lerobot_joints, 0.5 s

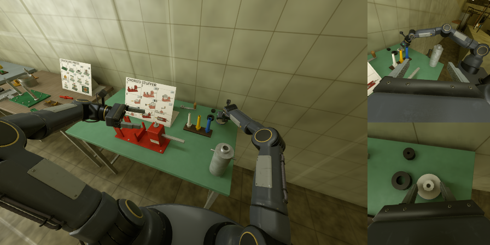R joints 8 77 27 39 118 -41 22, 797 -176 41, 55 2 -83, 4 -100 0, 58. L joints 55 18 28 94 45 89 70, 427 263 338, 18 -95 -26, -97 -22 14, 100. Torso joints 537. Base. Head 8 46. Camera 54 13 732, 69 10 -72, 15 -99 0
{"right_j1.pos": 7.8, "right_j2.pos": 77.3, "right_j3.pos": 26.8, "right_j4.pos": 39.1, "right_j5.pos": 118.2, "right_j6.pos": -40.5, "right_j7.pos": 22.1, "right_grip.pos": 53, "left_j1.pos": 55.2, "left_j2.pos": 18.0, "left_j3.pos": 27.7, "left_j4.pos": 94.3, "left_j5.pos": 44.6, "left_j6.pos": 88.8, "left_j7.pos": 69.6, "left_grip.pos": 91, "t1.pos": 537.5, "forward.pos": 0.0, "left.pos": 0.0, "turn_left.pos": 0.0, "pan.pos": 8.4, "tilt.pos": 46.0}

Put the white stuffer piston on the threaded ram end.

{"right_j1.pos": 7.4, "right_j2.pos": 80.0, "right_j3.pos": 27.6, "right_j4.pos": 34.9, "right_j5.pos": 118.6, "right_j6.pos": -41.1, "right_j7.pos": 19.8, "right_grip.pos": 53, "left_j1.pos": 55.2, "left_j2.pos": 18.0, "left_j3.pos": 27.7, "left_j4.pos": 94.3, "left_j5.pos": 44.6, "left_j6.pos": 88.8, "left_j7.pos": 69.6, "left_grip.pos": 91, "t1.pos": 537.5, "forward.pos": 0.1, "left.pos": -0.3, "turn_left.pos": 0.0, "pan.pos": 8.4, "tilt.pos": 46.0}
